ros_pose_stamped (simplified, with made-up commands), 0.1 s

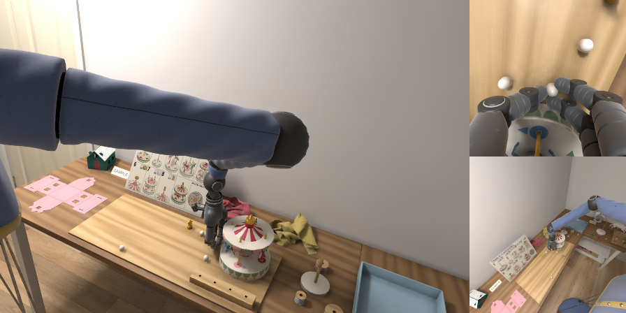R 736 -199 802, 3 -7 -100, 92 39 0, 3, tips 0 -11 176, 15 18 179, -15 9 177. Base. Camera 17 -803 1645, 71 54 -45, 65 -76 10
pose: {position: {x: 0.7358, y: -0.1988, z: 0.8017}, orientation: {x: 0.552, y: 0.833, z: -0.022, w: 0.030}}
gripper: {position: 0.0026}
thumb: {thumb_x: 0.0000, thumb_y: -0.0113, thumb_z: 0.1761}
index: {index_x: 0.0152, index_y: 0.0185, index_z: 0.1786}
middle: {middle_x: -0.0152, middle_y: 0.0090, middle_z: 0.1775}
base: {forward: 0.0000, left: 0.0000, turn_left: 0.000}

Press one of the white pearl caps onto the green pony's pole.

pose: {position: {x: 0.7355, y: -0.1913, z: 0.8418}, orientation: {x: 0.524, y: 0.851, z: -0.020, w: 0.029}}
gripper: {position: 0.0000}
thumb: {thumb_x: 0.0000, thumb_y: -0.0074, thumb_z: 0.1746}
index: {index_x: 0.0152, index_y: 0.0125, index_z: 0.1769}
middle: {middle_x: -0.0152, middle_y: 0.0066, middle_z: 0.1765}
